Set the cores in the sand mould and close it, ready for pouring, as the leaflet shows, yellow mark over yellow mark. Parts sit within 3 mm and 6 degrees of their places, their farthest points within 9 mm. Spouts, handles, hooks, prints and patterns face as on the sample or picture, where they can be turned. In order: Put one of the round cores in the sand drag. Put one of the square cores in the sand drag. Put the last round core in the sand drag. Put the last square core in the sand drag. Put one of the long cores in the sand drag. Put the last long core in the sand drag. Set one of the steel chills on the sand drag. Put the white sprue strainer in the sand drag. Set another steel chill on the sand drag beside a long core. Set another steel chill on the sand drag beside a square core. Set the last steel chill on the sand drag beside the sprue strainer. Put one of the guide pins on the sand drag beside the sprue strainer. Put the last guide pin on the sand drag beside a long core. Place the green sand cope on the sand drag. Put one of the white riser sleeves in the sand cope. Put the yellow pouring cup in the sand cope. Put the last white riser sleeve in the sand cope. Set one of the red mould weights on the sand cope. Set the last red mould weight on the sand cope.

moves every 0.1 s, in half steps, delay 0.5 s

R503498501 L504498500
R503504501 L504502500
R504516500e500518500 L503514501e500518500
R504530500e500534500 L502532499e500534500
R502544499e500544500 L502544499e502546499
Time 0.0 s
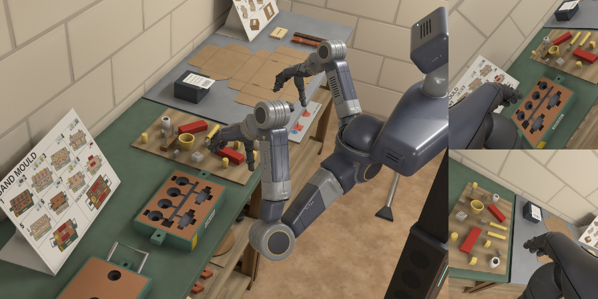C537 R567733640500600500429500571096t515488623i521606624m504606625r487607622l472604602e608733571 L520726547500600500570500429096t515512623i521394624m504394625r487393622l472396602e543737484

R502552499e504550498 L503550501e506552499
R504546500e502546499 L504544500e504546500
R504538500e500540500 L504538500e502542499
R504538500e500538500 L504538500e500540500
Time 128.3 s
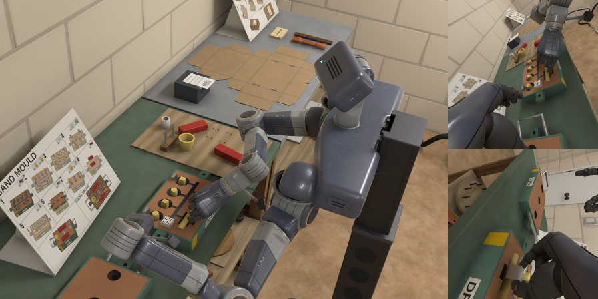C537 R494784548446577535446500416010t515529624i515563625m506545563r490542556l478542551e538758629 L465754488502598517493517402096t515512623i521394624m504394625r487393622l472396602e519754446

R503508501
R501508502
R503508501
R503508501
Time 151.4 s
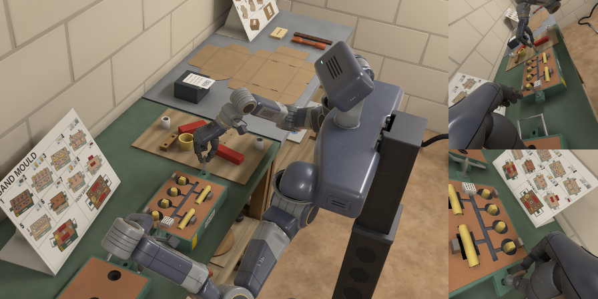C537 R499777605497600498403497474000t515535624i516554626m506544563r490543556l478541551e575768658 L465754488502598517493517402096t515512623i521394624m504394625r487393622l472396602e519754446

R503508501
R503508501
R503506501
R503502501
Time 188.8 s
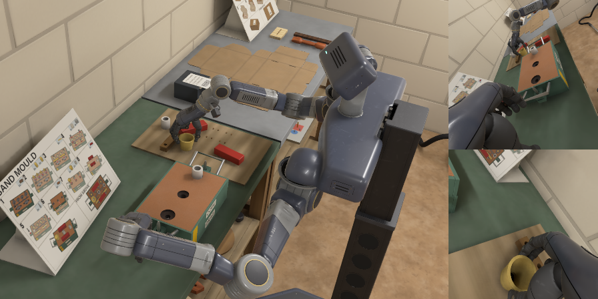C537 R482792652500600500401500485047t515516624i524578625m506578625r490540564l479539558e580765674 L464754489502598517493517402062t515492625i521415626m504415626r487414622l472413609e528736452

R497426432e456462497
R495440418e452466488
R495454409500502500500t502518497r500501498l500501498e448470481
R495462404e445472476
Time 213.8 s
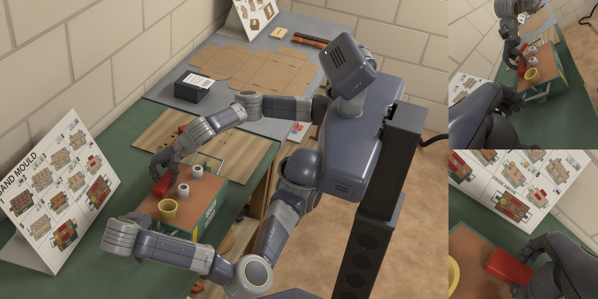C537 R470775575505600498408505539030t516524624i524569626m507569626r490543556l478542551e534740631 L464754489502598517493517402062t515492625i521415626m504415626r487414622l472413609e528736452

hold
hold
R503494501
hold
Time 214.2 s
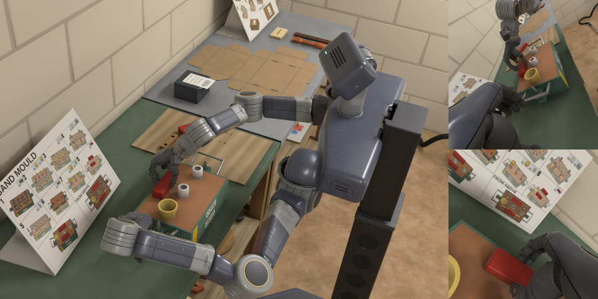C537 R470777575504600498408505539030t516524624i524569626m507569626r490543556l478542551e534740631 L464754489502598517493517402062t515492625i521415626m504415626r487414622l472413609e528736452

hold
hold
R503494501
hold
hold
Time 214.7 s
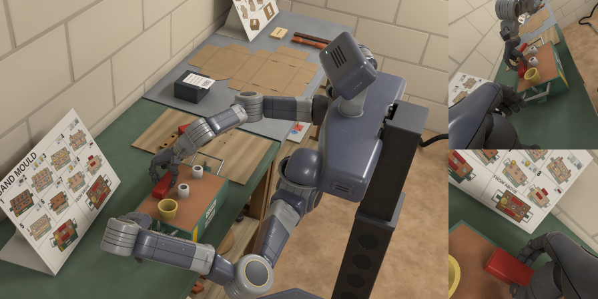C537 R470777575505600498408505539030t516524624i524569625m507569626r490543556l478542551e534740631 L464755489502598517493517402062t515492625i521415626m504415626r487414622l472413609e528736452

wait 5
R504498500t503525492i498487496m499487495
Rt501510498i499495499m499495499
Rt500499500i500501500m500501500
Rt500498500i500502500m500502500
Rt500497500i500503500m500503500
Rt500497500i500504500m500504500
Rt500496500r500499502l500499501
Rt500498500r500498506l501498505
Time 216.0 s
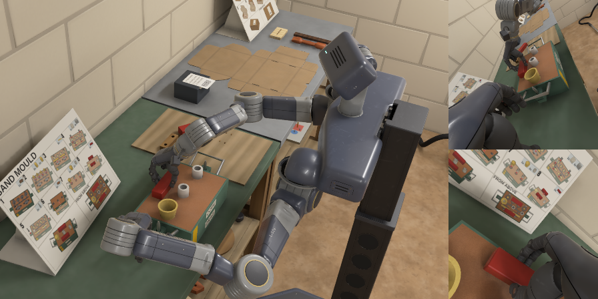C537 R470777575505600498408505539032t516523625i524570626m507570626r490543556l478542551e534740631 L464754489502598517493517402062t515492625i521415626m504415626r487414622l472413609e528736452

R502498504t499498500i500502500m500502500r500499504l500499504
R504484503t499496500i500504500m500504500r500499507l501498504
R505468506l501498503
R510468529501504502500r500499504l501499503
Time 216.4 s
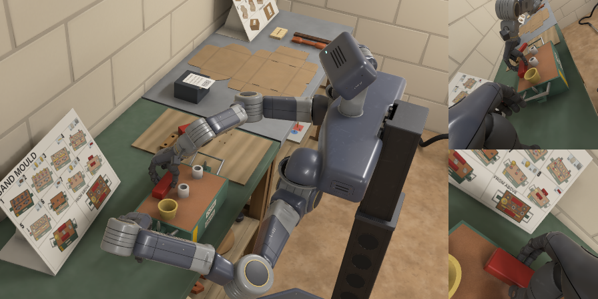C537 R470776575505600498408505539040t516519625i524574626m507575626r490542556l478542551e534740631 L464754489502598517493517402062t515492625i521415626m504415626r487414622l472413609e528736452

R513476558502510504500t500499500r500500502
R515484584502516504500m500501499e519502555
R520492602501518502500l500500501e528504569
R522498607502518504500e533508571
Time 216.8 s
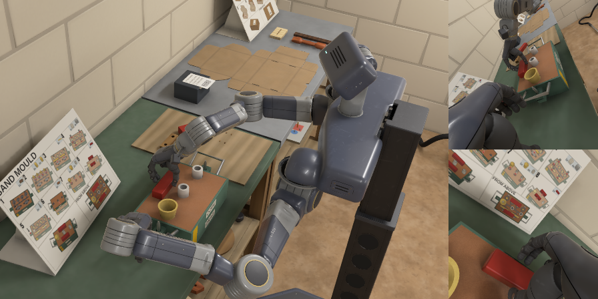C537 R470773575505600498408505539048t515515625i524578626m507578626r490540564l479539557e534739631 L464754489502598517493517402062t515492625i521415626m504415626r487414622l472413609e528736452

R522502607502518504500e535508565
R522506606504518503500
R522506606504520503500
R522508606504520503500
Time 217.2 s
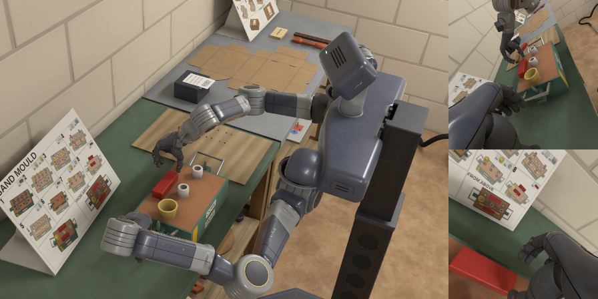C537 R473770592502600499412503548050t515514625i524579626m507579625r490540566l479539559e538739644 L464754489502598517493518402062t515492625i521415626m504415626r487414622l472413609e528736452

R522510606504518503500e548510552
R522512606504518503500e549506549
R522512606504518503500e552508546
R522514606502518504500e550512538
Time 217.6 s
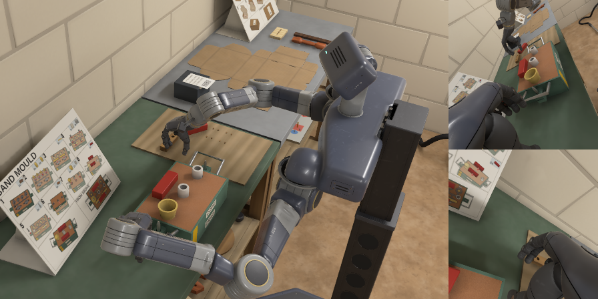C537 R477771616499600500420499561050t515514625i524579626m507580625r490540566l479539559e547742658 L464754489502598517493517402062t515492625i521415626m504415626r487414622l472413609e528736452

R521516604504520503500e551512535
R522520603504520503500e548512529
R521522604504518503500e548514525
R521528599504518503500e546516520
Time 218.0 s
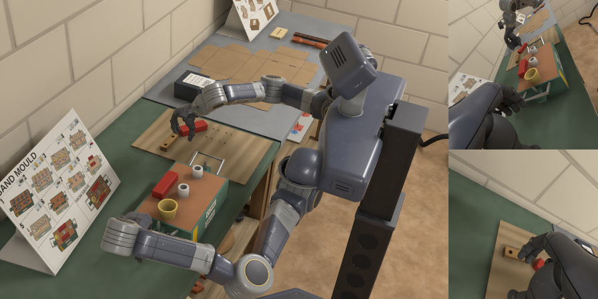C537 R481774640497600503430496571050t515514625i524579626m507580625r490540566l479539559e559745670 L464754489502598517493517402062t515492625i521415626m504415626r487414622l472413609e528736452

R519534591504516503500e538516514
R514536564503512501500
R509532536
R504518513
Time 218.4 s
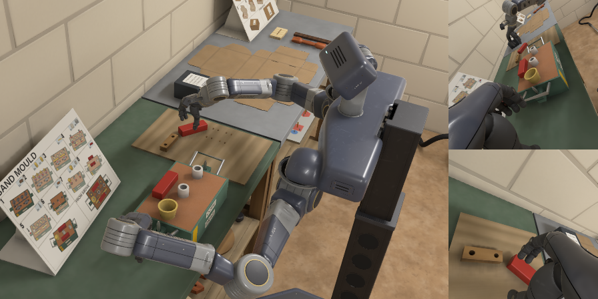C537 R485778663496600506441493580050t515514625i524579626m507580625r490540566l479539559e570748677 L464754489502598517493517402062t515492625i521415626m504415626r487414622l472413609e528736452

R504506504
R503500501
hold
hold
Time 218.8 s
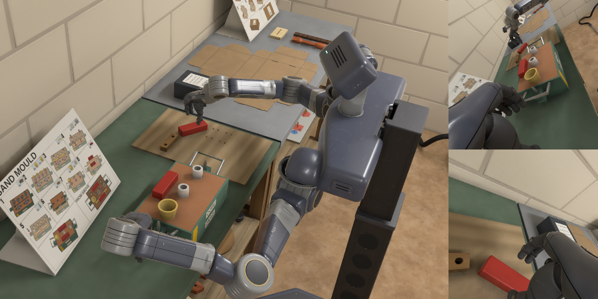C537 R488786678496600508448491585050t515514625i524579626m507580625r490540566l479539559e577751679 L464754489502598517493517402062t515492625i521415626m504415626r487414622l472413609e528736452

hold
R502500499
R500500500
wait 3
R502512499498502501500
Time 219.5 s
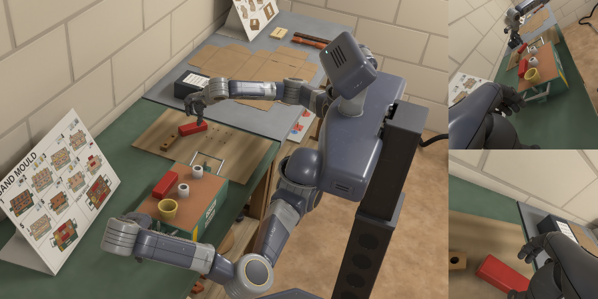C537 R488787678496600508448491585050t515514625i524579626m507580625r490540566l479539559e578752679 L464754489502598517493517402062t515492625i521415626m504415626r487414622l472413609e528736452

R502526499
R502534499
R503532501
R501524502e501506497
R503518501e500500500
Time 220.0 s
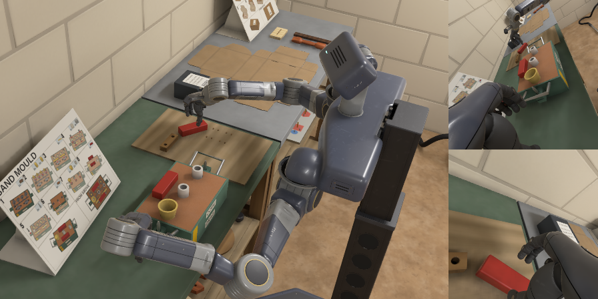C537 R488787678496600508449491585050t515514625i524579626m507580625r490540566l479539559e577753678 L464754489502598517493517402062t515492625i521415626m504415626r487414622l472413609e528736452

R503510501e500502500
R503502501
hold
Rt500505500i499495500m500496500
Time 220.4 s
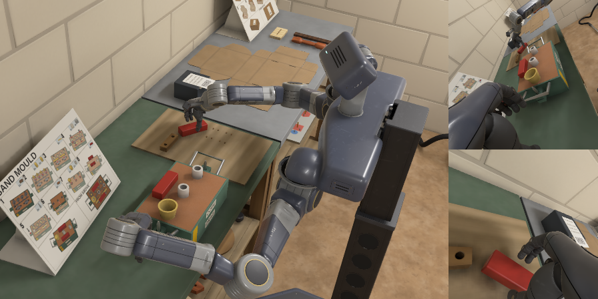C537 R487794678496600507449492586050t515514625i524579626m507580625r490540566l479539559e578756677 L464754489502598517493517402062t515492625i521415626m504415626r487414622l472413609e528736452

Ri499494500m500495500
Rt500505500i500494500
Rt500505500i500494500m500495501
Rt500504500i500494500m500495501
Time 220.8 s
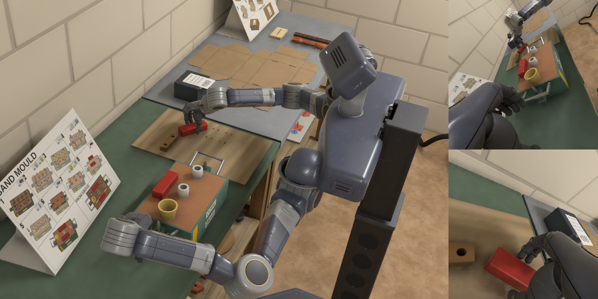C537 R487796678496600507449492586050t515514625i524579626m507580625r490540566l479539559e578756677 L464754489502598517493517402062t515492625i521415626m504415626r487414622l472413609e528736452

Rt500505500i500499500m500495500
Rt500505499i500500499m500494499
Rt500505499i500494499m499496499
Rt501517496i499487497m499491497r500500498l500501499
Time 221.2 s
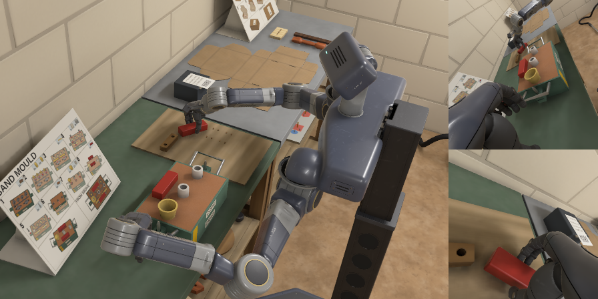C537 R487796678496600507449492586038t515520625i524572626m507574625r490540566l479539559e578756677 L464754489502598517493517402062t515492625i521415626m504415626r487414622l472413609e528736452

Rt503527491i498483495m499486494r500500497l501500497
R502496499t503531489i498482495m499485494l501501497
R503476496m499485494r500500497
R504452489501498502500r500500497l501501498
R505430466501494502500l500500498
R509420437501492502500r500500497l500500498
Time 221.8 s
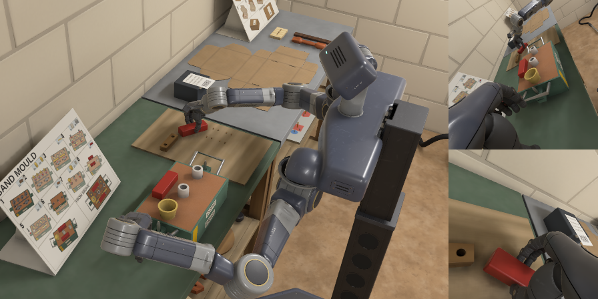C537 R487796678496600507449492586031t515524624i524569625m506570625r490540564l479539558e578756677 L464754489502598517493517402062t515492625i521415626m504415626r487414622l472413609e528736452

R509426419501488502500e469470496
R510438412500486500500r500501497l500501498e468472494
R511450410500486500500e462478488
R511456405500486500500e457482481
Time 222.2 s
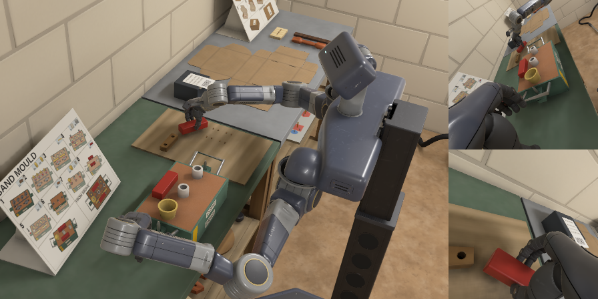C537 R488789674496600507447492585030t515524624i524569626m506569625r490540561l479540555e577753678 L464754490502598517493517402062t515492625i521415626m504415626r487414622l472413609e528736452

R510460403500486500500t504531489r499501499l500501499e453482477
R512462402500484500500e450482471
R512468402499484498500e452482471
R511470401500486500500r500501499e451458473
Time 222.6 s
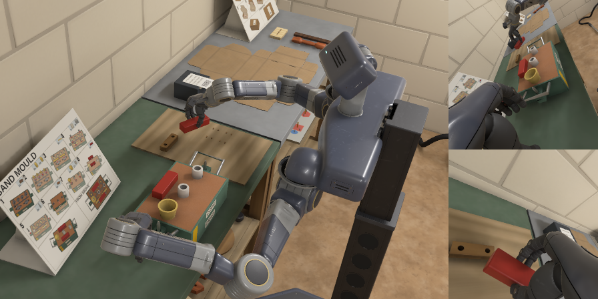C537 R489776655494600507439491579030t515524624i524569626m506569625r490541558l479541552e570748676 L464754489502598517493517402062t515492625i521415626m504415626r487414622l472413609e528736452

R511472401500486500500e452430475
R512474400500484500500e453416470
R512478400500484500500e455414460 Le498498501
R512482400499484498500e458418452
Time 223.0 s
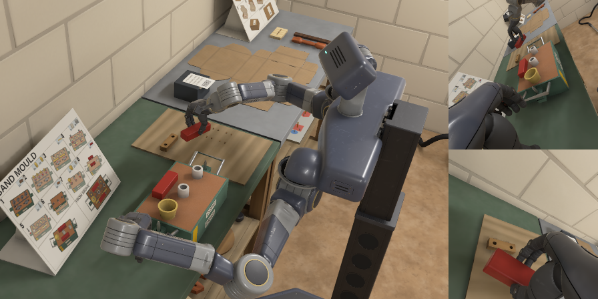C537 R491768633494600506430491571030t515524624i524569626m506569625r490542557l478542551e559744670 L464754489502598517493517402062t515492625i521415626m504415626r487414622l472413609e528736452

R511484401497484499500e461424441
R510486399498484501500e462444434
R512490398500484500500e464456428
R512496400500484500500e467470425
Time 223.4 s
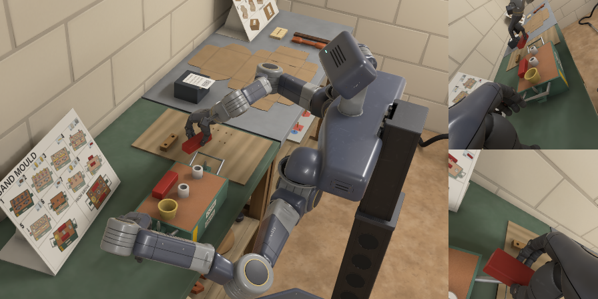C537 R493764611493600506423490563030t515524624i524569626m506569625r490543556l478542551e548727662 L464755489502598517493517402062t515492625i521415626m504415626r487414622l472413609e528736452

R512504402498484501500e469494426
R512512407498486501500e472508427
R510524421500488500500e478516437
R508532440500490500500e484520450
